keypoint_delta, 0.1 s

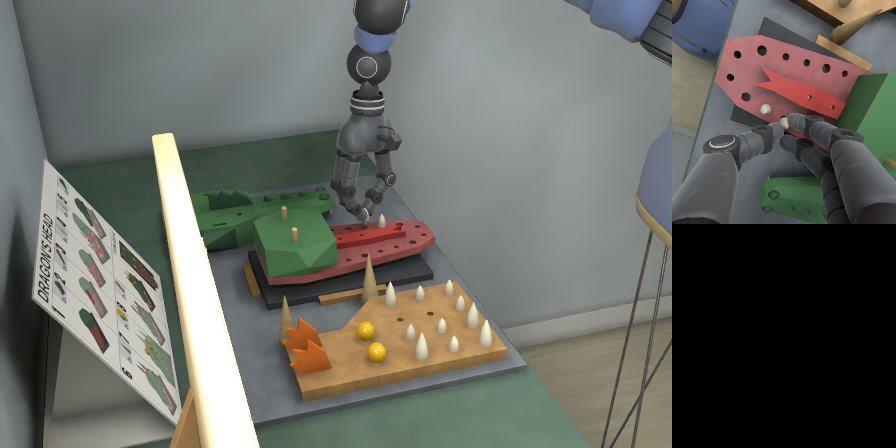R 28 707 1325, -6 99 -11, -82 -11 -57, 0, tips 0 -12 176, 15 14 179, -15 5 175. Base. Camera 809, -2 49 87, 100 3 0

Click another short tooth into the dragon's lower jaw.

R502500500498499500498499500t500506497i500489496m500499500 B500500500
